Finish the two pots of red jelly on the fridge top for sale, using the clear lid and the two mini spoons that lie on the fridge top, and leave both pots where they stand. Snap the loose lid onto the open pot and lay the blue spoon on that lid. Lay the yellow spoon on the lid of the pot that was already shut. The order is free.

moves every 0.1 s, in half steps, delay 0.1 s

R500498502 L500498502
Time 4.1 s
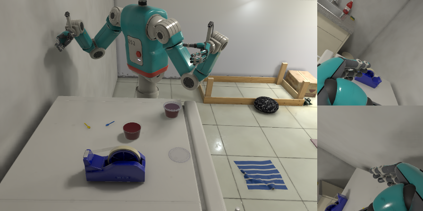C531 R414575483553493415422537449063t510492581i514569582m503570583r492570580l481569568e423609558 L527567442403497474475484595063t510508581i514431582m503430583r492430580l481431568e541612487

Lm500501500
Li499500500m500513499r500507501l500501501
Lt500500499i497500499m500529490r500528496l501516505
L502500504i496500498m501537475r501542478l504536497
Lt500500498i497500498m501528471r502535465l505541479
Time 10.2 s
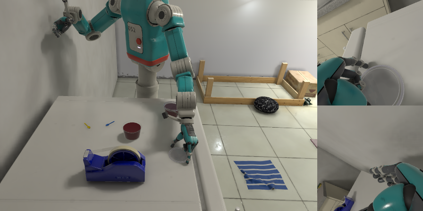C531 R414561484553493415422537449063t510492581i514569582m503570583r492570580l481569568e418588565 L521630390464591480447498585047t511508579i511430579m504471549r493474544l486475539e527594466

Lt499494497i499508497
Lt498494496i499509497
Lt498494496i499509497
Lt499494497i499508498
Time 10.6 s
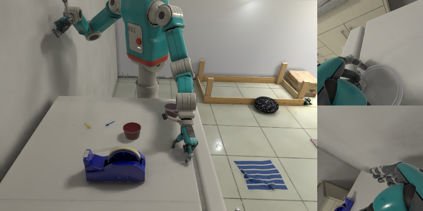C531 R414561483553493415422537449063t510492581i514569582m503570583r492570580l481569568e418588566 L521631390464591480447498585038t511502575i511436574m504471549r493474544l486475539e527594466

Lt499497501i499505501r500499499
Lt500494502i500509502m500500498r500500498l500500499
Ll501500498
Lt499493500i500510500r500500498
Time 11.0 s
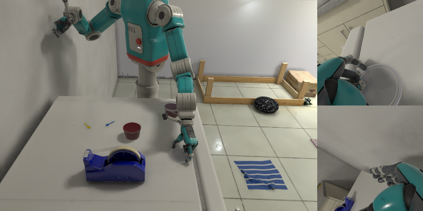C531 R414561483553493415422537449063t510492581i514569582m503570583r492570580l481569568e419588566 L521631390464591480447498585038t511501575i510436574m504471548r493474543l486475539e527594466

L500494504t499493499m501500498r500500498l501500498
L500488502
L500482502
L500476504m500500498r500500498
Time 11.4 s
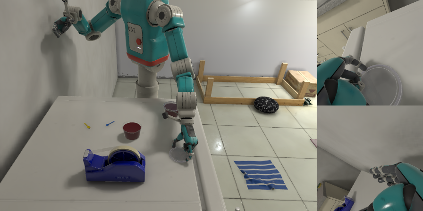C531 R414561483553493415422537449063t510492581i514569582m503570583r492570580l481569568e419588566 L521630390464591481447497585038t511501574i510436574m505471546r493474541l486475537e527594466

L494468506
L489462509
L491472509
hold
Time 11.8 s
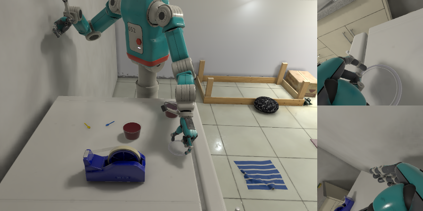C531 R414561483553493415422537449063t510492581i514569582m503570583r492570580l481569568e419588566 L520623391464591481447497585038t511501574i510436574m504471544r493474540l486475536e528594467

hold
hold
hold
L485482511
L468468523
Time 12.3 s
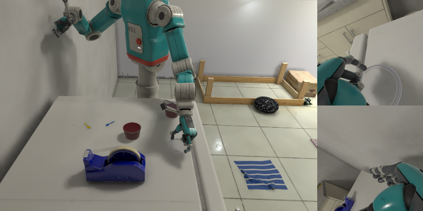C531 R414561483553493415422537449063t510492581i514569582m503570583r492570580l481569568e419588566 L519622391464591481447497585038t511501574i510436574m504471544r493474540l486475536e528594467

L445462534500502500500
L425466546
L416474551
L412484553
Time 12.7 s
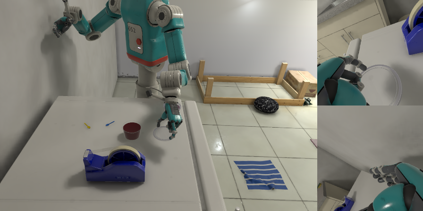C531 R414561483553493415422537449063t510492581i514569582m503570583r492570580l481569568e419588566 L506615398464591481448497585038t511501574i510436574m504471544r493474540l486475536e525598470

L412494553500502502500
L416502551
L431508542500502500500
L452510530500502500500e479506510
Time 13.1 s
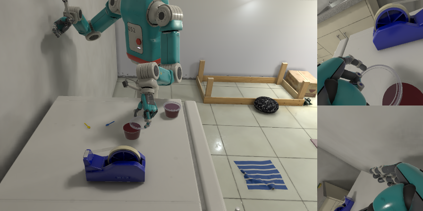C531 R414561483553493415422537449063t510492581i514569582m503570583r492570580l481569568e419588566 L488615409463591481449497586038t511501574i510436574m504471544r493474540l486475536e516602475

L475506516
L494502506
hold
Lt498493499i501510499r500499499l500499499
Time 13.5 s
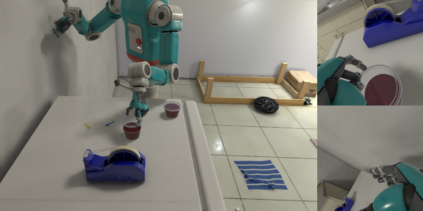C531 R414561483553493415422537449063t510492581i514569582m503570583r492570580l481569568e419588566 L483616412463591482449497586038t511501574i510436574m504471544r493474540l486475536e513603477

hold
hold
L502500500
L504502500
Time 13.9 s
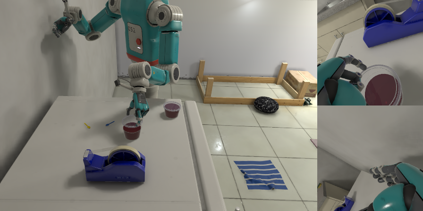C531 R414561483553493415422537449063t510492581i514569582m503570583r492570580l481569568e419588566 L483616412463591482449497586038t509501574i510435573m504471544r493473539l486474535e514603477

hold
hold
hold
L498506500
L496514500t501493500r500499500
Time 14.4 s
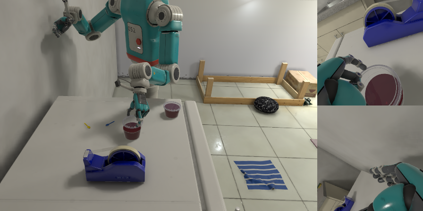C531 R414561483553493415422537449063t510492581i514569582m503570583r492570580l481569568e419588566 L483616411463591482449497586038t509501574i510435573m504471544r493473539l486474535e514603477

L496516500
L500512500
L502510502
L502510502
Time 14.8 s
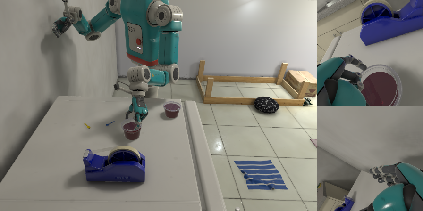C531 R414561483553493415422537449063t510492581i514569582m503570583r492570580l481569568e419588566 L482619411463591482449497586038t510501574i510435573m504471544r494472539l486474535e513603477

L502510502
L502512502
L502514502
L500518500
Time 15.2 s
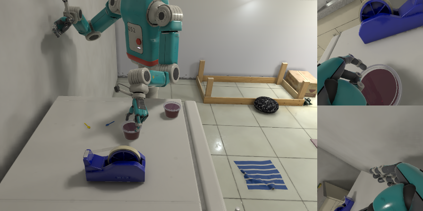C531 R414561484553493415422537449063t510492581i514569582m503570583r492570580l481569568e419588566 L483621411463591481449497586038t511501574i511435573m504471544r494472539l486474535e513603478

L500522500t497493500
L500524500
hold
hold
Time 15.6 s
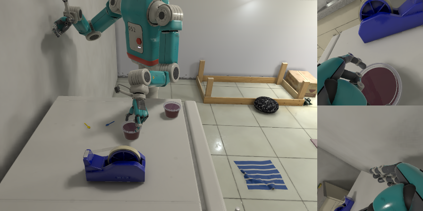C531 R414561484553493415422537449063t510492581i514569582m503570583r492570580l481569568e418588565 L483622411463591481449498586038t513501573i512435571m504471544r494472539l486474535e513603478

L500514498
L500506498
L500500500
L500494500t498493500i499510501
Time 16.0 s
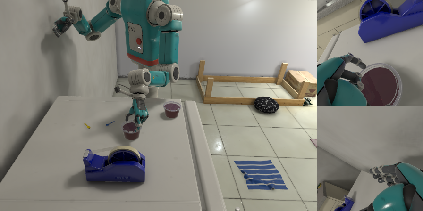C531 R414561484553493415422537449063t510492581i514569582m503570583r492570580l481569568e418588565 L483622411463591481449497586038t513501573i512435572m504471544r494472539l486474535e513603478

L502490502
L502488504
hold
hold
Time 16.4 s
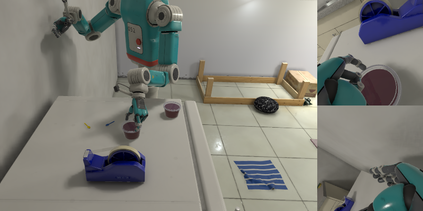C531 R414561483553493415423537449063t510492581i514569582m503570583r492570580l481569568e418588566 L482620411463591482449497586038t511501574i510435573m504471544r494472539l486474535e513603478

hold
hold
L502502500
L502506500
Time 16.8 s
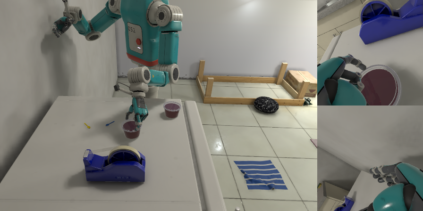C531 R414561483553493415422537449063t510492581i514569582m503570583r492570580l481569568e419588566 L482620411463591482449497586038t511501574i510435573m504471544r494472539l486474535e513603478

L502504502
Lt500495500i500507500
L502496502t500498500i500503500
L502492502t500501501i500499501
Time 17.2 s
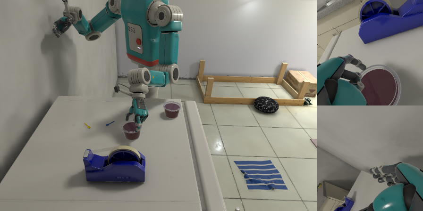C531 R414561483553493415422537449063t510492581i514569582m503570583r492570580l481569568e419588566 L483621411463591482449497586038t511501574i510435573m504471544r494472539l486474535e513603478

L502490502t500504503i500496503
L500490502t500506504i500494504
L500488502t500507504i501494505m500500502r500501502l500500501
L502484502t499504503i500498504m500500503
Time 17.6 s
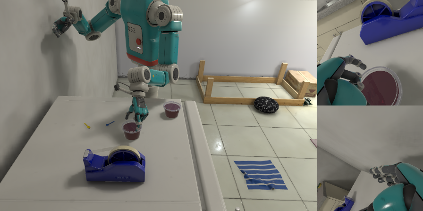C531 R414561483553493415422537449063t510492581i514569582m503570583r492570580l481569568e419588566 L483619411463591482449497586043t511505577i510431575m504471544r494472539l486474535e513603478

L502476502i500501503m500500504r500501502
L498470506500498500500t499497500i499506500m500500503r500500503l500501503
L480472526498486502500t500489495i500514494r500500503
L458478551496474502500t500488492e469504514
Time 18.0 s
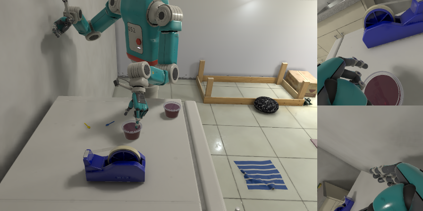C531 R414561483553493415422537449063t510492581i514569582m503570583r492570580l481569568e419588566 L482615412464591482449497586047t510508580i510430580m504471548r494473542l486474537e512603476

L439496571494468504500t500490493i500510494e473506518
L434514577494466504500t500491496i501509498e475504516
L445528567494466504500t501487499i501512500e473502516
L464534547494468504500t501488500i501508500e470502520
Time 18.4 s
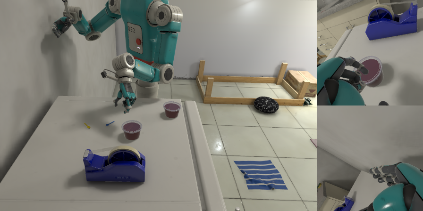C531 R414561483553493415422537449063t510492581i514569582m503570583r492570580l481569568e418588566 L471614424466590471432498573026t510495572i510445573m504471549r494473544l486475539e507604480

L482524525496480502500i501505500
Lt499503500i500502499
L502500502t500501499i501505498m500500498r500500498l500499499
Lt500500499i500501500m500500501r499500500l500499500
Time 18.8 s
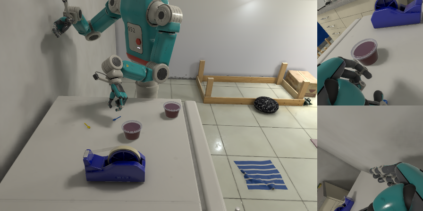C531 R414561484553493415423537449063t510492581i514569582m503570583r492570580l481569568e419588566 L465619431470588463421499562011t511484573i511454573m504471549r494473544l486475539e503605484

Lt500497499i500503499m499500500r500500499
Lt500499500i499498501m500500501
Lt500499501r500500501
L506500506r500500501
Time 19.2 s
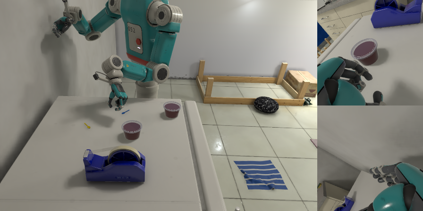C531 R414561483553493415422537449063t510492581i514569582m503570583r492570580l481569568e419588566 L465619431470588463421499562010t511484572i511457572m504471549r493473543l486474539e503605484

L522500530502508500500
L539500557502518500500t500499500
L548498568500522502500
L543498563500520502500e567506537
